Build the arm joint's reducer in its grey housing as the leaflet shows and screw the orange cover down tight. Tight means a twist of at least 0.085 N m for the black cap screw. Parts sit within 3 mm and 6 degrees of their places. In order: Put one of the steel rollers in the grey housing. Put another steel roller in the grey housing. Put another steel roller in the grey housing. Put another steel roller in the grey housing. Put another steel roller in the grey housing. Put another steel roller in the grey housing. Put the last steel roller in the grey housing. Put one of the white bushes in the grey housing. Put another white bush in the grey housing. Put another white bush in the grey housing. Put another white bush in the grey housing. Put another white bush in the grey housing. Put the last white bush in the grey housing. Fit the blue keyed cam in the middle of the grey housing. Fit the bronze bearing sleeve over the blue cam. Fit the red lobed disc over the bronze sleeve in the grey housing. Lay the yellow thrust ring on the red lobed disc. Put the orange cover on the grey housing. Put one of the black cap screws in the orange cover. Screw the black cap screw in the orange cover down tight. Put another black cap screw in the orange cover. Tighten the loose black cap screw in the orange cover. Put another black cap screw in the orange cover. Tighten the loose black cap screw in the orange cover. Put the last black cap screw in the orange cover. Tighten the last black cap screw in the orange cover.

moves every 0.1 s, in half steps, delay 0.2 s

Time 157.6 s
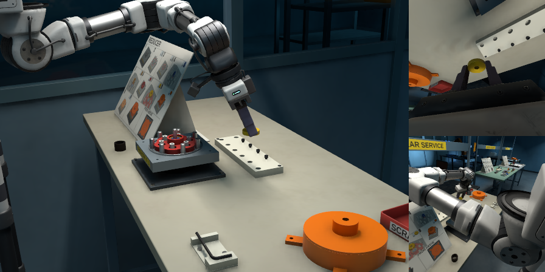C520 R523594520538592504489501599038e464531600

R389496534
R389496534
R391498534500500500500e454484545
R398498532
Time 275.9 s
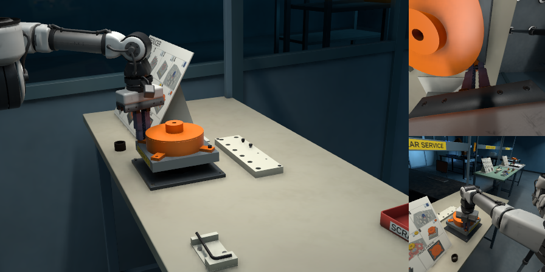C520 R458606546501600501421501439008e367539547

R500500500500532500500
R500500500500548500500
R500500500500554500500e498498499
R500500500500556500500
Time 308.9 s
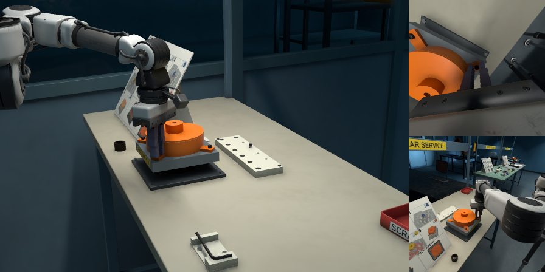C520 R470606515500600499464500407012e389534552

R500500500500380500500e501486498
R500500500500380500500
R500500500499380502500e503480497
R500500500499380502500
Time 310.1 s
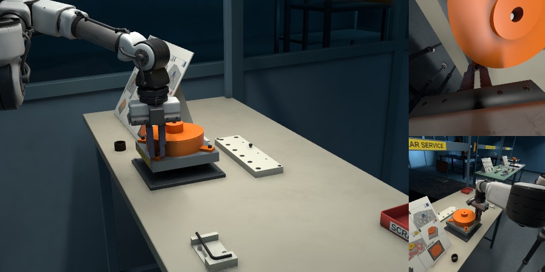C520 R470606515500600499597500525012e390525550

R500500500500502500487
hold
hold
hold
hold
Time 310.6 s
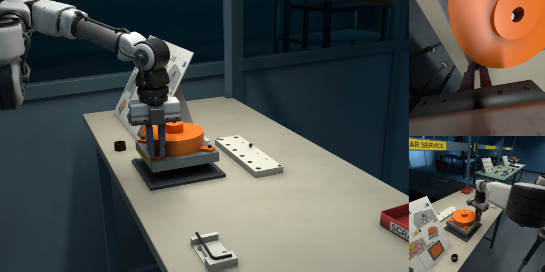C520 R470606515500600499597500525012e390525551

hold
R500500500500508500500
R500500500500546500500
R500500500500588500500e499512504
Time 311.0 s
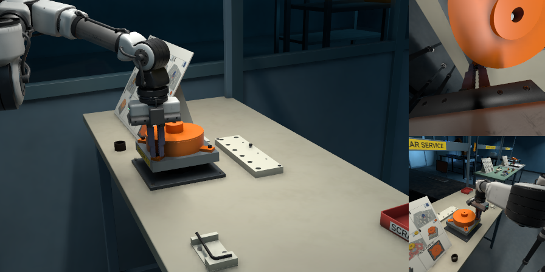C520 R470606515501600499597500525008e389525550

R500500500500612500500
R500500500500618500500e499514504
R500500500500620500500
R500500500500620500500e499512502
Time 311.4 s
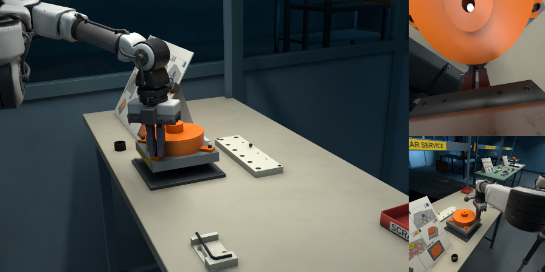C520 R470606515500600500594500466008e389527551

R502498501500620500500
R502498501498620499500
R502498501498618499500e497516503
R502498499499618498500
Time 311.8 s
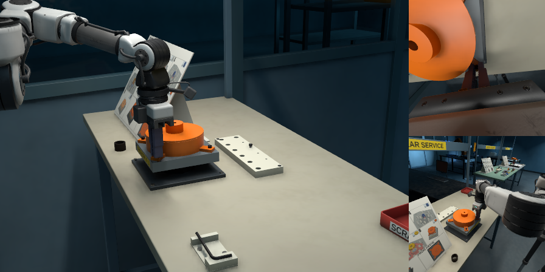C520 R470606515500600500537500407008e389531552

R502498499501620498500e499508502
R502498499501620498500
R502498499499620498500e498512501
R502498499499620498500
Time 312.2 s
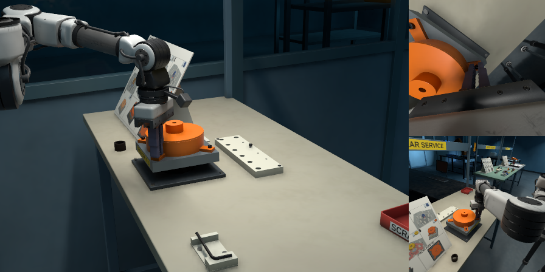C520 R470606515500600500457500410008e389534552

R501498498499620498500e498510499
R501498498498620499500
R501498498498618499500e498510501
R501498498498618499500
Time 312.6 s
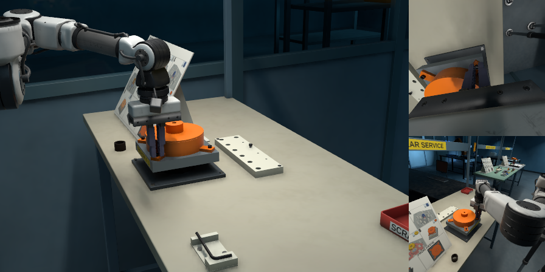C520 R470606515500600500404500471008e388536553

R501498498499620498500e498508499
R501498498499620498500
R501498498498620499500
R501498498500620500500e499506502
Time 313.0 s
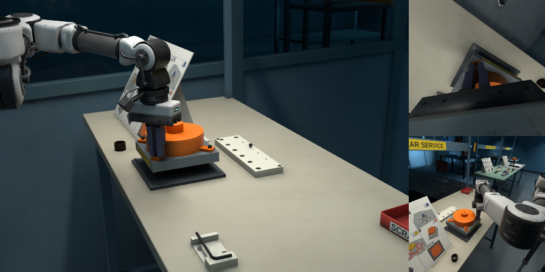C520 R470606515500600500414500551008e388539553

R501498498500620500500
R501498498498612499510
R501498498498572499505
R501498498500530500500
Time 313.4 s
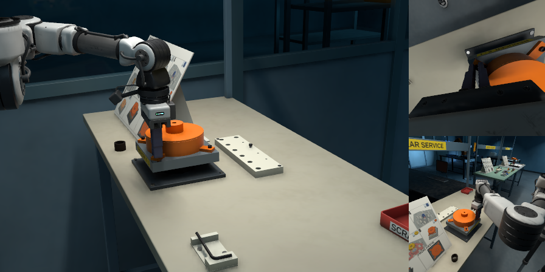C520 R470606515500600500479500598008e388540553

hold
hold
R499500502
R499500502498492499500e496496499
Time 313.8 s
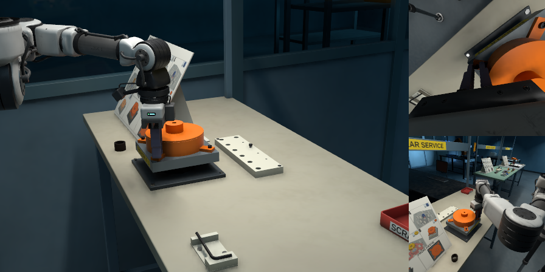C520 R470606515500600500502500600013e389542553

R499500502500454500500e494490500
R499500502500410500500
R498500501500386500500e499490498
R498500501500380500500
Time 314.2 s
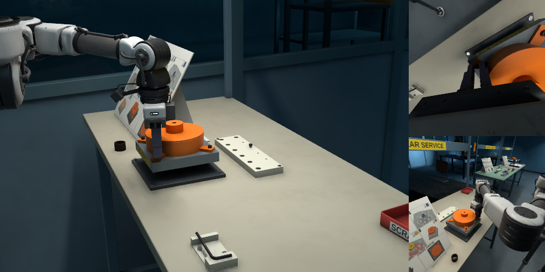C520 R470606515500600500483500598013e388541553

R498500499500380500500e503488497
R500500500500380500500
R500500500500380500500e501486498
R500500500499380502500
